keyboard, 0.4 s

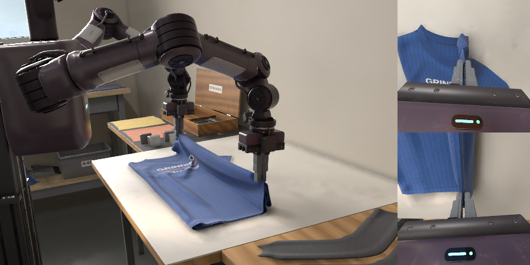R 130 392 1136, -9 100 -4, 92 9 39, 4. L -107 391 1708, -9 100 -3, 92 9 39, 3. Base. Camera 1307, -2 22 97, 100 8 0

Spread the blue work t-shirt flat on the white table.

R> a31 r28 s14 k1 j2 x4 L> a32 r27 s13 k1 j2 x3
